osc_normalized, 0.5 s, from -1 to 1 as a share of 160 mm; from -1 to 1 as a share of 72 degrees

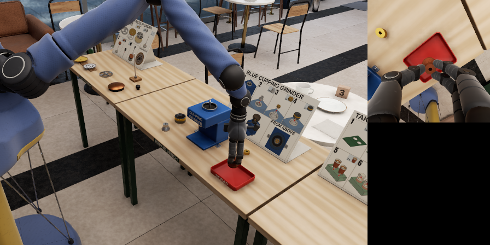R 312 -968 873, -3 -2 -100, -95 -31 4, 14, tips 0 -19 176, 15 19 178, -15 17 177. Base. Camera -725 -1130 1683, 79 29 -53, 36 -93 2

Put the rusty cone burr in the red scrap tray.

[-0.002, 0.007, -0.051, 0.000, 0.000, 0.000, 1.00, 0.000, 0.000, 0.000, 0.000, 0.000, 0.000, 0.000, 0.000, 0.000, 0.000, 0.000, 0.000]
